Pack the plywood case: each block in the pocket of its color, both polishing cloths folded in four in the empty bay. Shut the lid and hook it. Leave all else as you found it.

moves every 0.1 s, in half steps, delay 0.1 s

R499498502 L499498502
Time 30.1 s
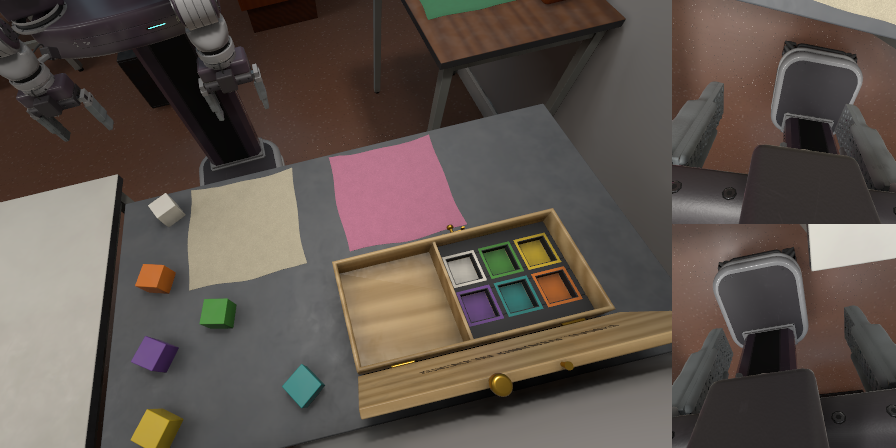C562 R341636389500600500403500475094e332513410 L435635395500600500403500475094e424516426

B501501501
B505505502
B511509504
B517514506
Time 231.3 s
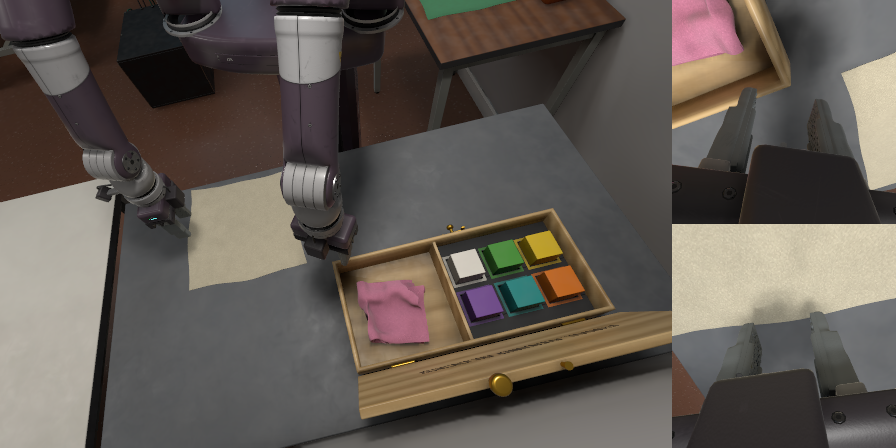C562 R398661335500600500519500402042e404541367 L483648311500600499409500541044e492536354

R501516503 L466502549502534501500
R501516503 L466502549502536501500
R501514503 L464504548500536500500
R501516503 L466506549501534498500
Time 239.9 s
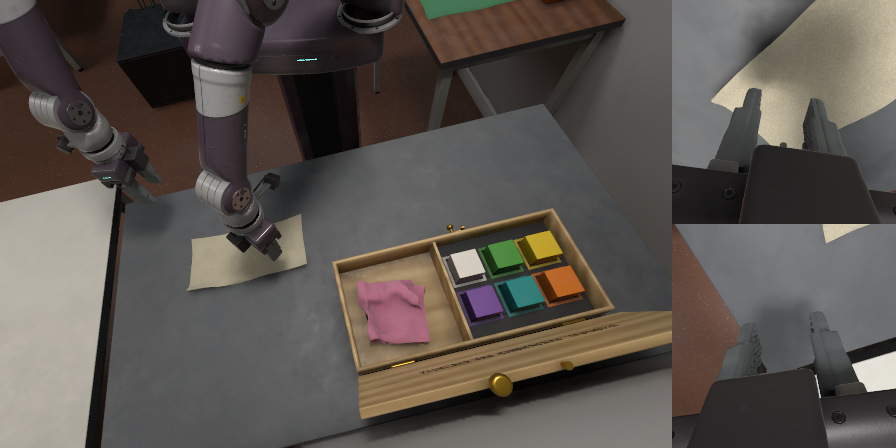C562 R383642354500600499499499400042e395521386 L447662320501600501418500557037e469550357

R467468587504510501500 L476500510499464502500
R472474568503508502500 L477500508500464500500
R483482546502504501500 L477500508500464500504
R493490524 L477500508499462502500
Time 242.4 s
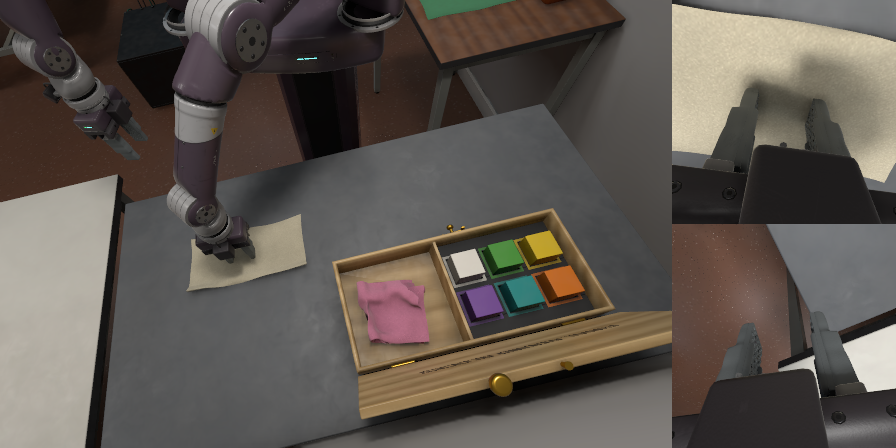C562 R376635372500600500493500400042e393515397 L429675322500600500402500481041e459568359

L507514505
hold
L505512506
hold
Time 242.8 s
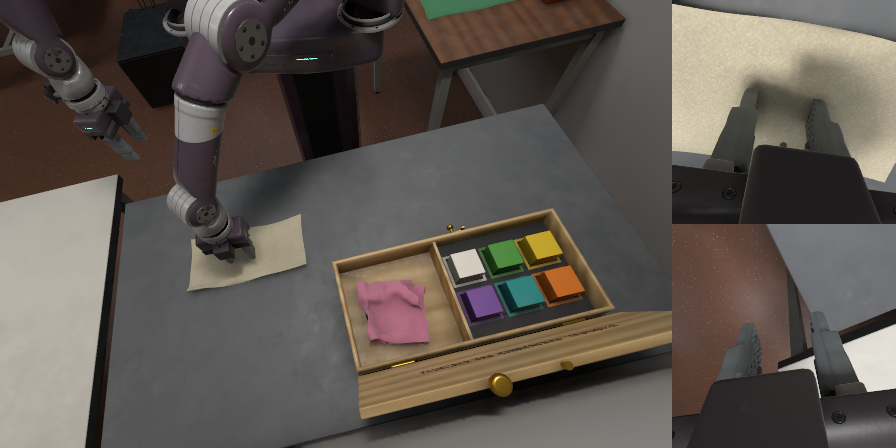C562 R376636372500600500493500400042e393515397 L429675322500600500402500481041e459567359

hold
hold
L505510506501502498490
hold
L505512506501500498490
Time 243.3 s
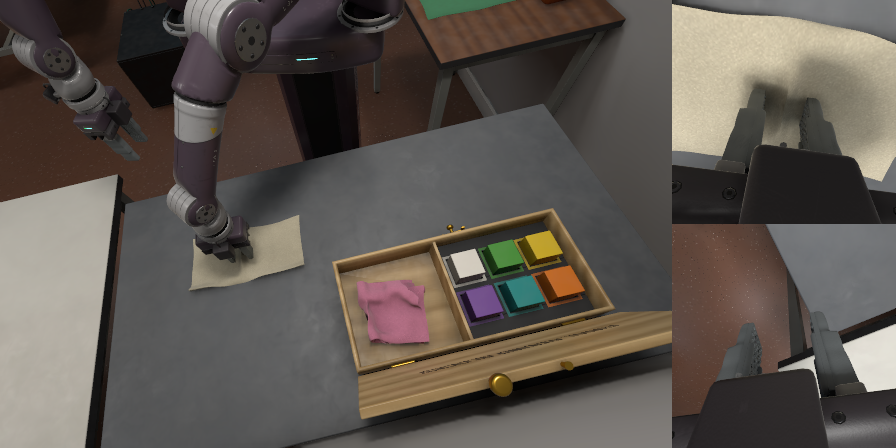C562 R376636372500600500493500400042e393515397 L429675322500600500402500482031e459567359

L504510508
L506510509501500498490
L505512511503500499490
L505512511503500499494
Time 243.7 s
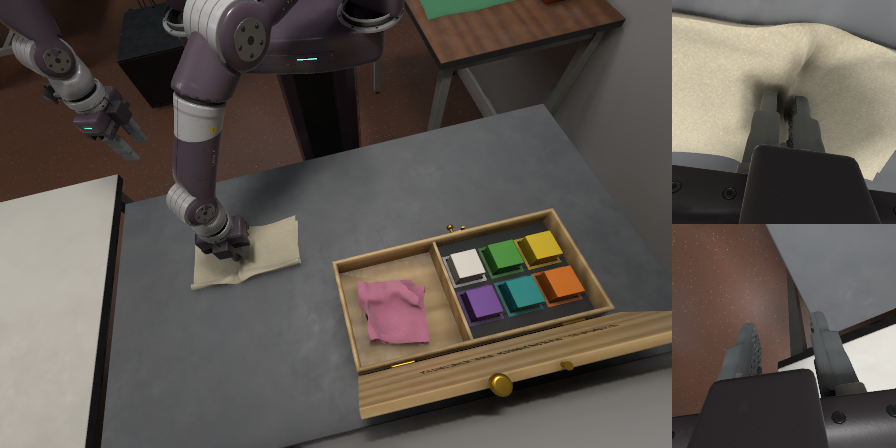C562 R376636372500600500493500400042e393515397 L428675322500600500402500482013e459567359

L505510511501500498494
L506510509
hold
hold
L504498505500500500500
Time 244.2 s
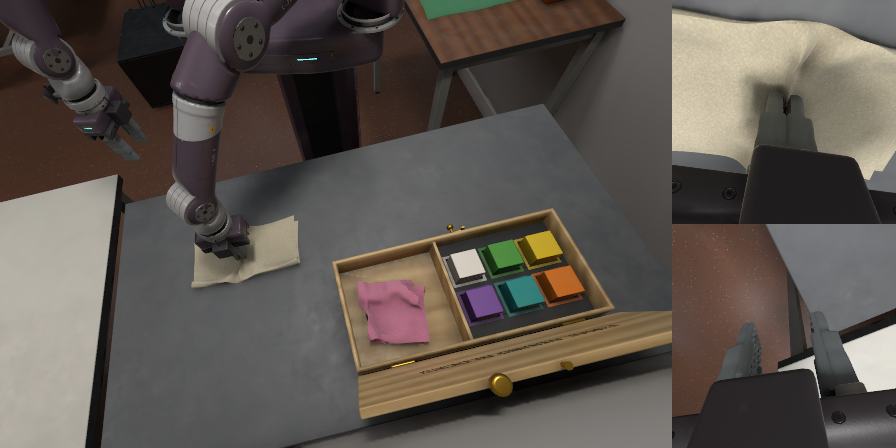C562 R376636372500600500493500400042e393515397 L428675323500600500402500481004e458567359

L505496506
L505486506500500500495
L505470503
L502458501
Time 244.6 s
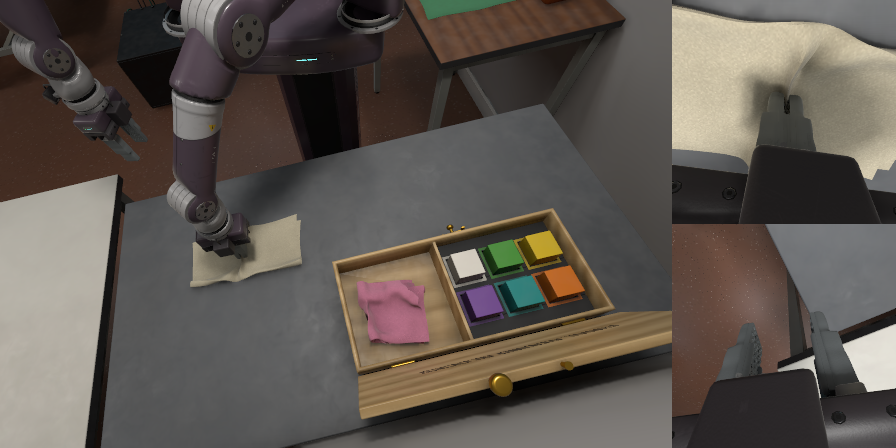C562 R376636372500600500493500400042e393515397 L429673323500600500402500481002e459563360

L502456501
L502458501
L502464501
L502480501
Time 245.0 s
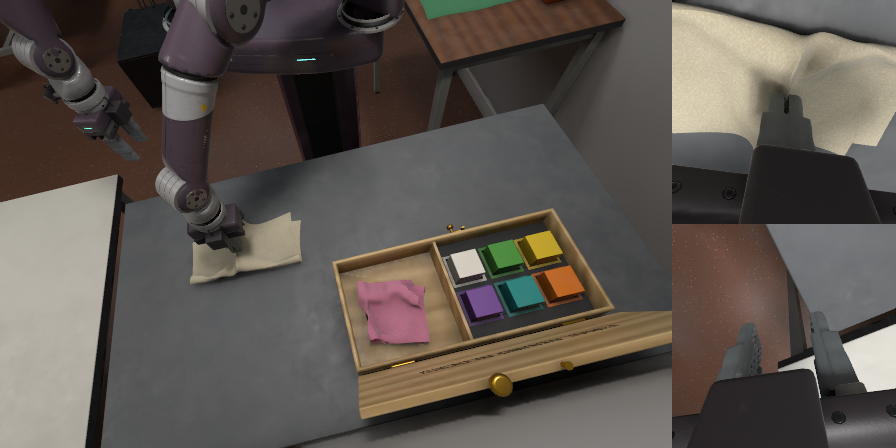C562 R376636372500600500493500400042e393515397 L429664323500600500402500481002e460556361

L502492501
hold
hold
L504510501
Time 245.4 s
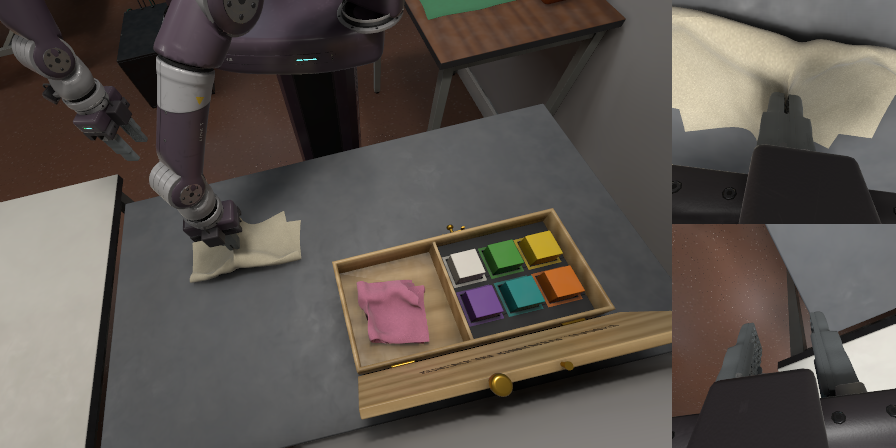C562 R376636372500600500493500400042e393515397 L429662323500600500402500481002e460555361

L506522499
L505526496
L503524495
L503522495
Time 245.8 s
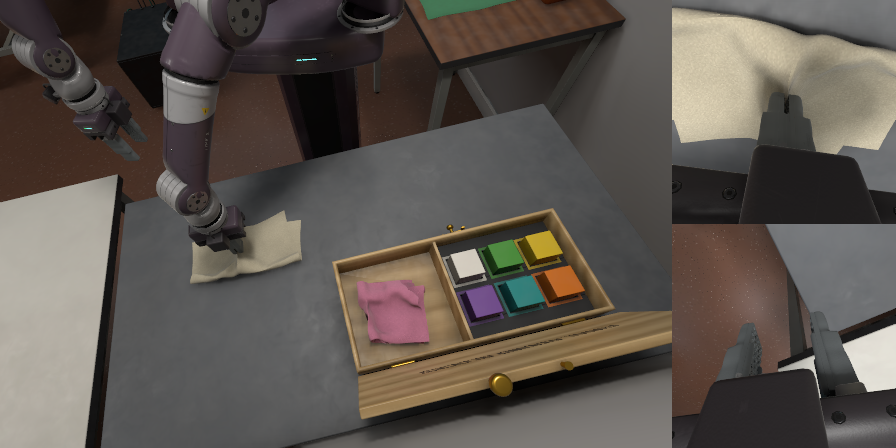C562 R376636372500600500493500400042e393515397 L429668322500600501402500481002e460560360

L505522496
L502520497
L503518499
L503518499
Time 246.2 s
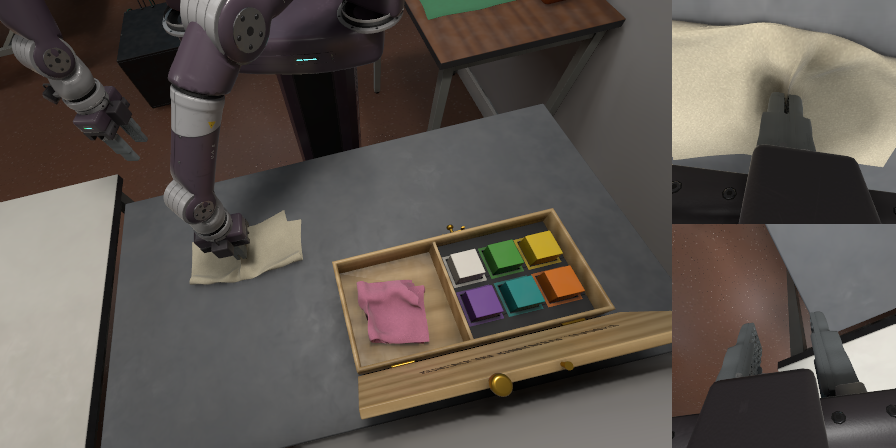C562 R376636372500600500493500400042e393515397 L430673321500600500402500481002e460564359

L503516499
L502512501
hold
L502500501
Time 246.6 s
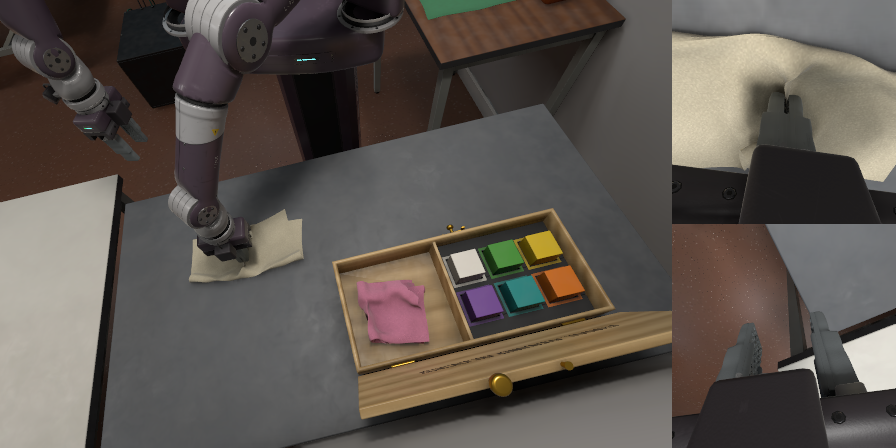C562 R376636372500600500493500400042e393515397 L430675321500600500402500481002e459567358

hold
L502500501500500500510
L502500501500500500508
hold
L502500504500500500497
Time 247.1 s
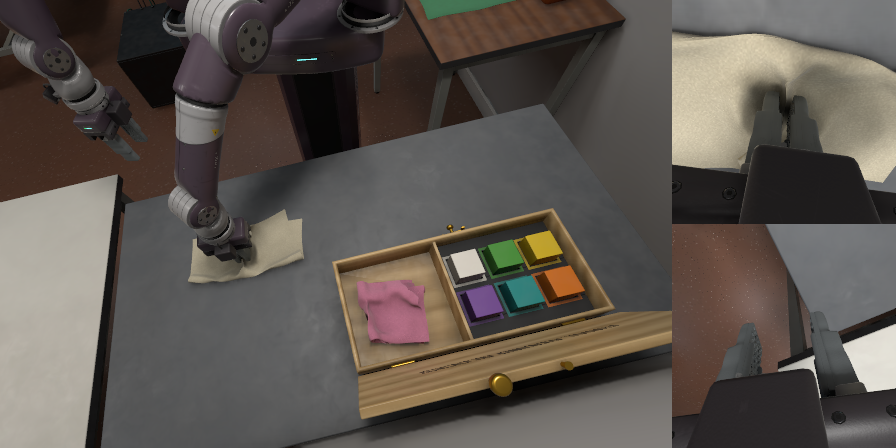C562 R376636372500600500493500400042e393515397 L430675321500600500402500481010e459567358

hold
L502500501500500500506
hold
hold
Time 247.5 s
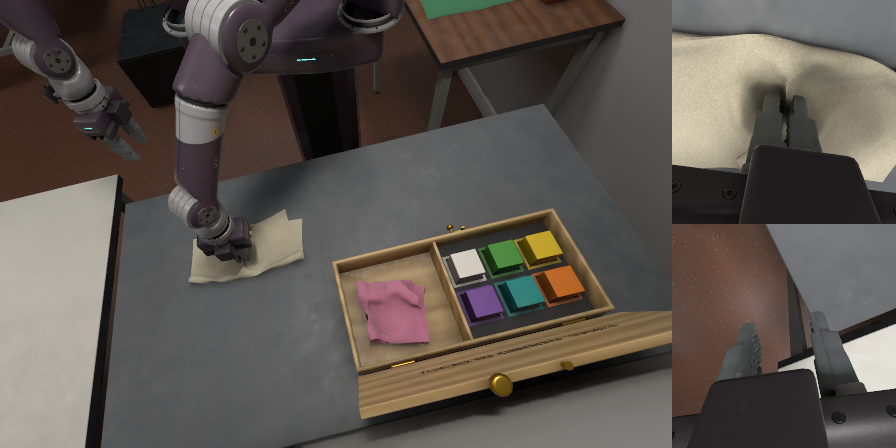C562 R376636372500600500493500400042e393515397 L430675321500600500402500481009e459567358

L503500502500500500509
L502502504
L502502504500500500510
L502504504
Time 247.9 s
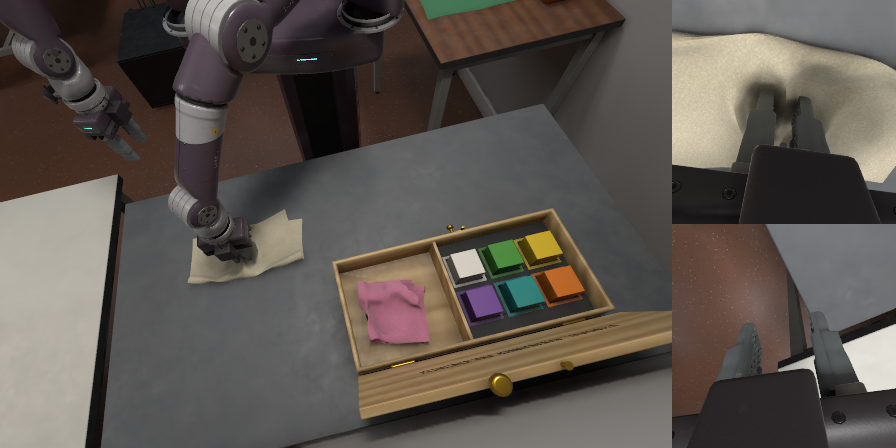C562 R376636372500600500493500400042e393515397 L430675321500600500402500481028e459567359

L502504504500500500509
L501506506
L501504506500500500509
hold
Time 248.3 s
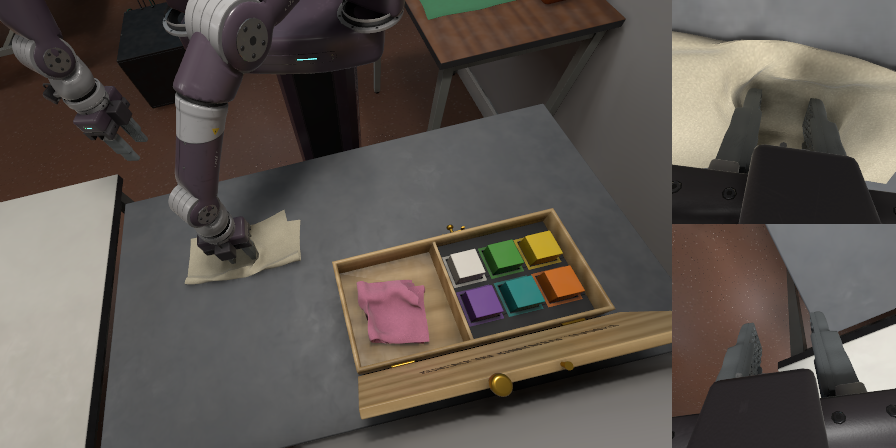C562 R376636372500600500493500400042e393515397 L430675321500600500402500481045e459566359

L501506506501500498510
L503506507
L504506508500500500510
hold
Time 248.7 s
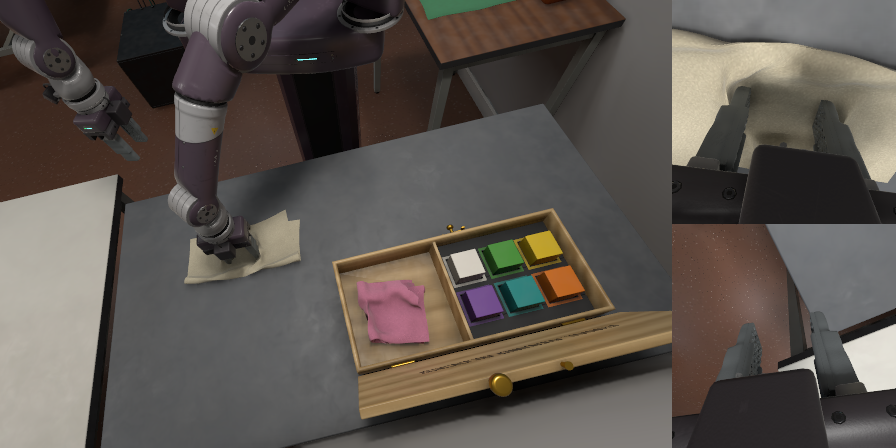C562 R376636372500600500493500400042e393515397 L429675322500600500402500481063e459566359

hold
hold
hold
R512506489 L504488505
R524516473500500500494 L505472506501500498497
